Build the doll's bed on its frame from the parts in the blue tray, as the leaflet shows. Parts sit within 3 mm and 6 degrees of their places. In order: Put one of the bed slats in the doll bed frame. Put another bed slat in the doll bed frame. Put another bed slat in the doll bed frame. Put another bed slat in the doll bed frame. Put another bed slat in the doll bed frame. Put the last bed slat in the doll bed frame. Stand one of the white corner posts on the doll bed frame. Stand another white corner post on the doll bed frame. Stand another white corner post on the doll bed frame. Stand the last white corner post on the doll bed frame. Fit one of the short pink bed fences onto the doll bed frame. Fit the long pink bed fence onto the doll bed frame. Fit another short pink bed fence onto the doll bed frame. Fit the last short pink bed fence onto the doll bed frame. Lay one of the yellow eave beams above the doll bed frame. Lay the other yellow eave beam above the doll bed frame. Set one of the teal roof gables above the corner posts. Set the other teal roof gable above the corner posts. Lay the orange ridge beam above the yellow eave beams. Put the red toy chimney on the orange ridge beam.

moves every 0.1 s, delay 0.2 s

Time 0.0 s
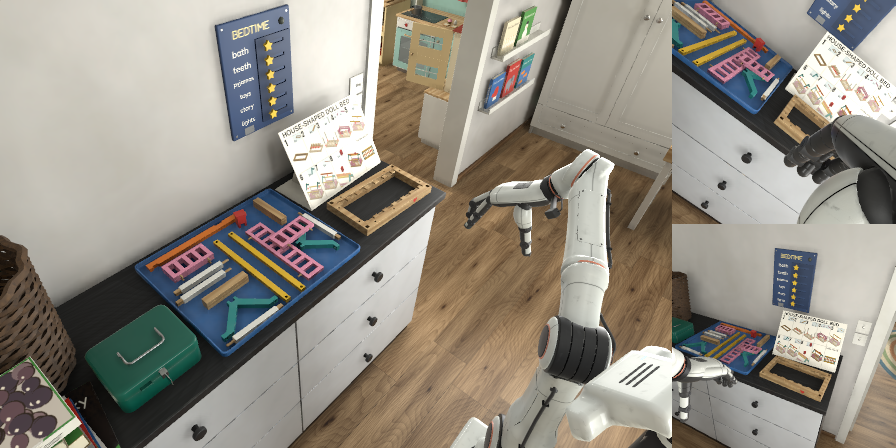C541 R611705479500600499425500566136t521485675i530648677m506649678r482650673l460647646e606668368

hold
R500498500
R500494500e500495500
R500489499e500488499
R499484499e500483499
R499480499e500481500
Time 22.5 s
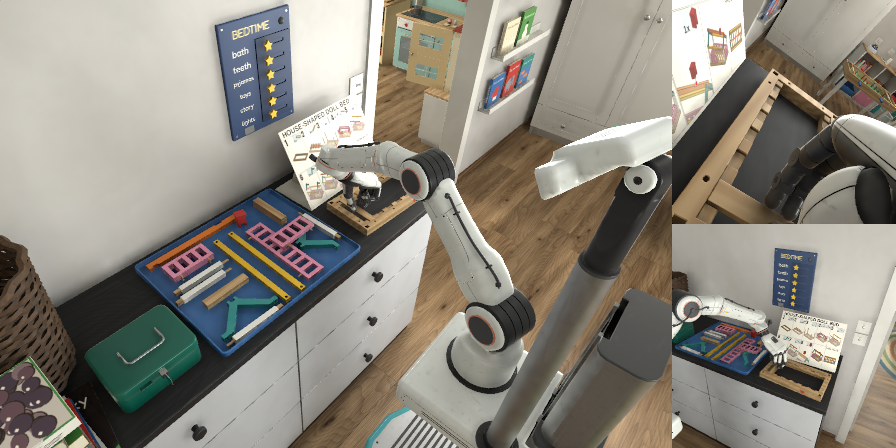C541 R524754570503600500576498565012t522550677i534583678m509583678r486557594l469556585e554648467

R473476477498488499500
R462485467497483499500t499500501
R455494462497480500500
R454498460497480500500
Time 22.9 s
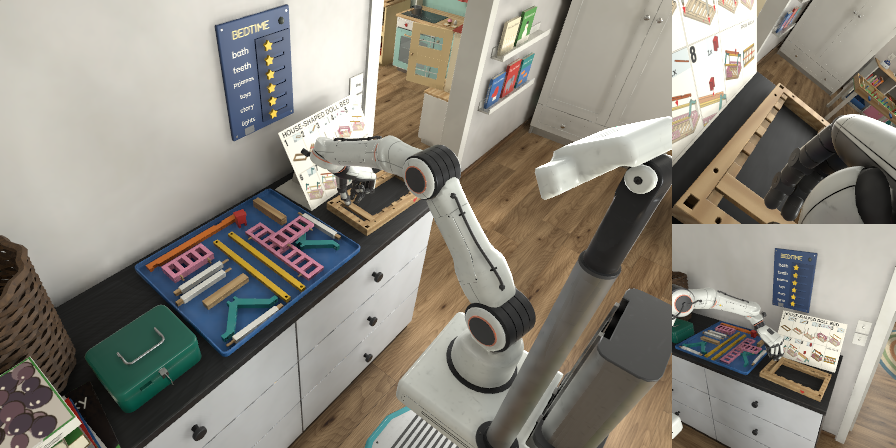C541 R516743564503600499567498574011t522550676i534583678m509583678r486557594l469556585e555642462

R453498459497479500500
R455498459498479500500
R455499458497479501500
R455499459497479502500
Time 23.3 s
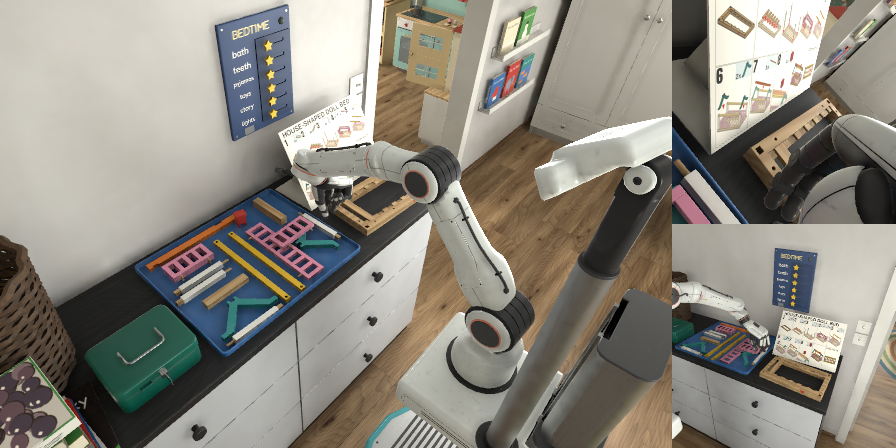C541 R495742546505600497541501591011t521550677i534583678m509583678r486557594l469556585e552636452

R455498459498479502500
R455498458498479502500
R455498458498479502500
R456499458499479502500
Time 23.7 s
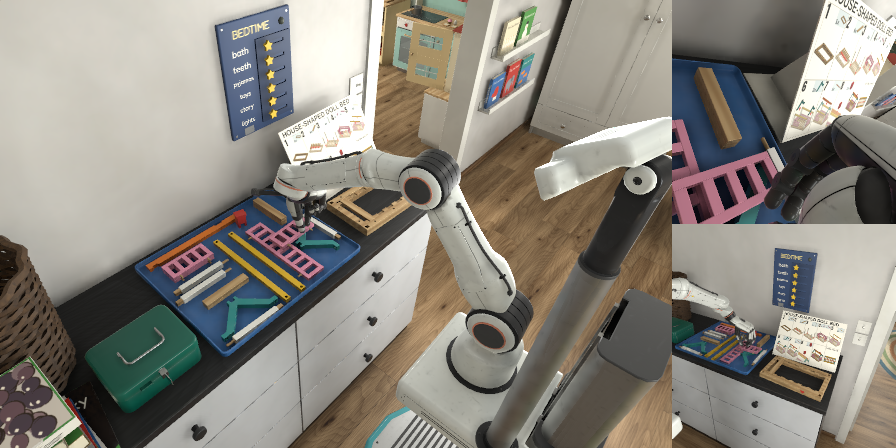C541 R475742528506600496510504599011t521550677i534583678m509583678r486557594l469556585e550633443

R456499458499478502500
R457498458499479503500
R456498458499479503500
R457498458500479503500
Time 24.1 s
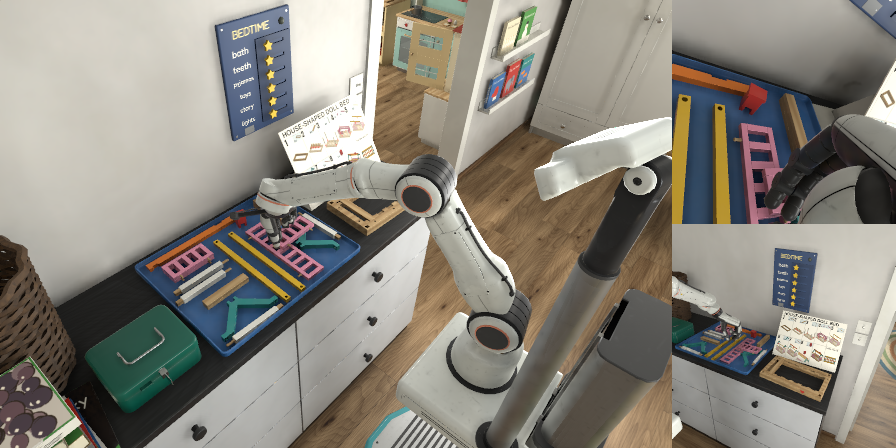C541 R456742510506600497477505597011t521550677i534583678m509583678r486557594l469556585e547632437

R456499457500478504500
R458499458500479504500
R462500462500481504500
R469505469500485504500
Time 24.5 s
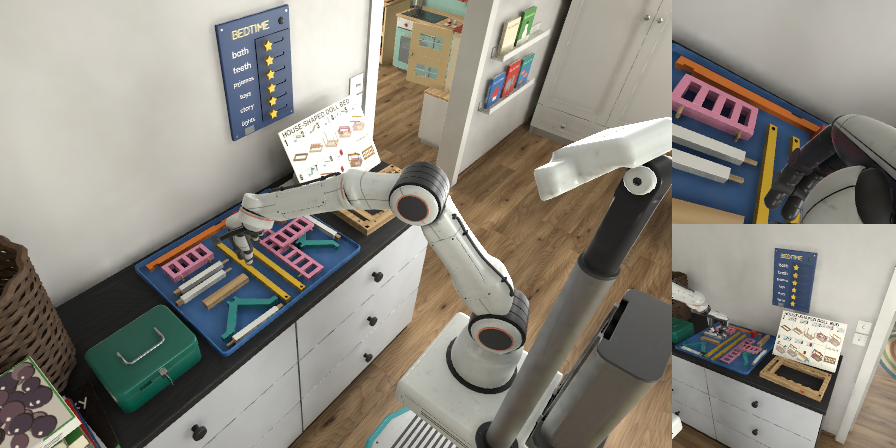C541 R436742491504600499447503585011t521550677i534583678m509583678r486557594l469556585e543633432

R477513477500489503500
R488517488500494503500
R497515496
R501509500499499501500
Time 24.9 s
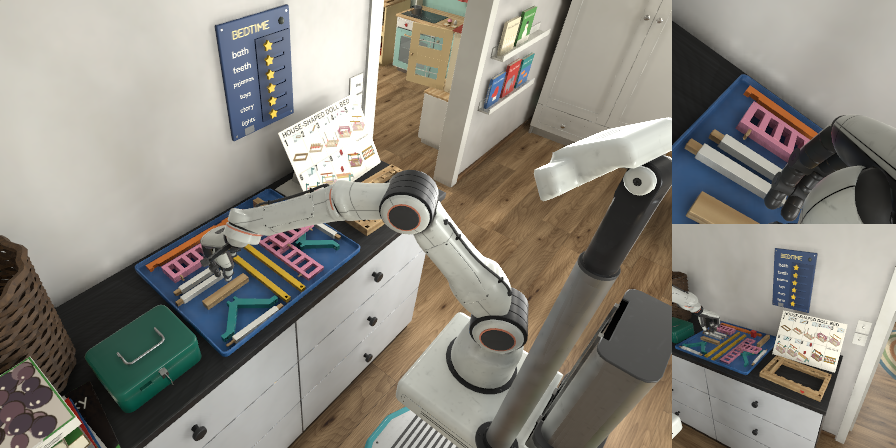C541 R423745478502600501431501572011t521550677i534583678m509583678r486557594l469556585e538636429

hold
hold
hold
hold
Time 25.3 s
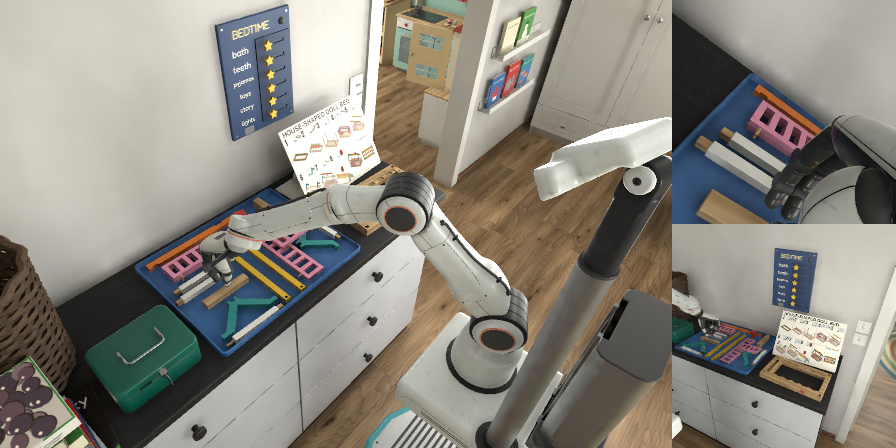C541 R423749478501600500430500571011t521550677i534583678m509583678r486557594l469556585e537638429

hold
R502499501
hold
R502499501
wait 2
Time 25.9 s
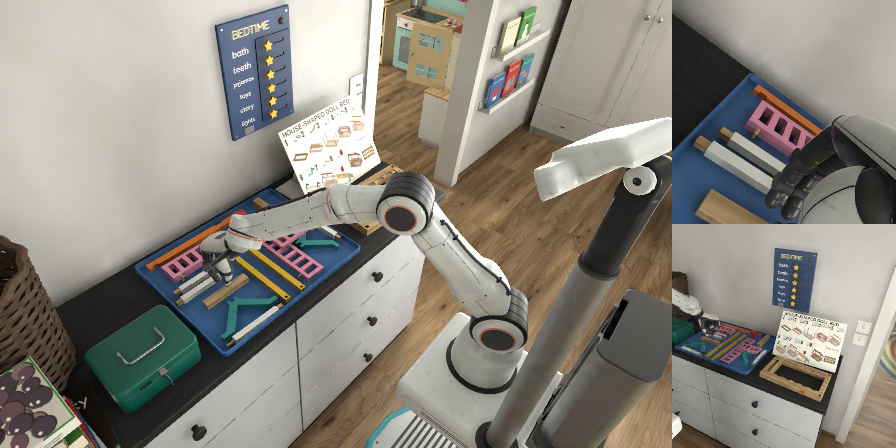C541 R423749478501600500430500571011t521550677i534583678m509583678r486557594l469556585e537638429

R502507500
R502514500500500501500
R502517500
R501514500
R501508500
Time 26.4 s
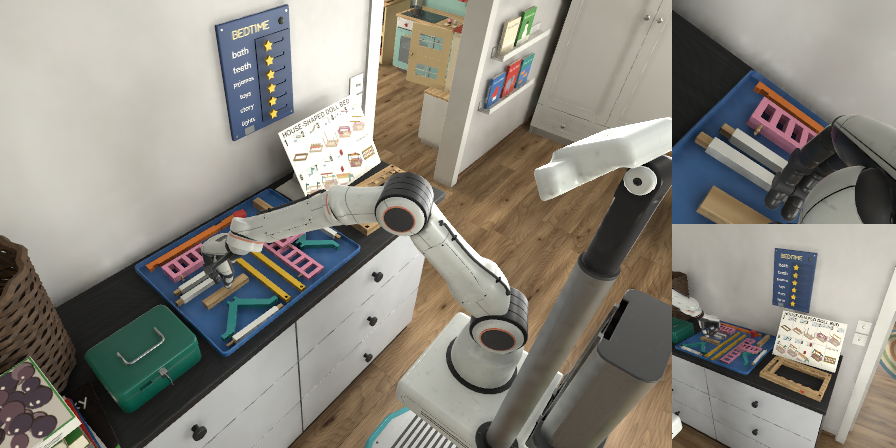C541 R423752478500600500430500571011t521550677i534583678m509583678r486557594l469556585e536638430

hold
Rt501499500
hold
Rt501504500i500496500m500497500
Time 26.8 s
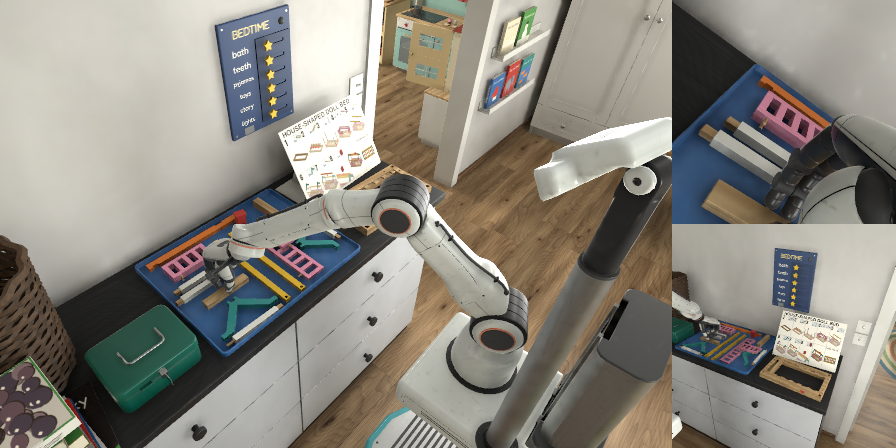C541 R423756478500600500430500571011t521550677i534583678m509583678r486557594l469556585e535640430

Rt500506500i500494500m500495500
Ri500494500m500495500
Rt500506499i500494499m500500499
Rt500504498i499498499m499497498l501500499
Rt501508498i499498499m499495498r500500497l501500497
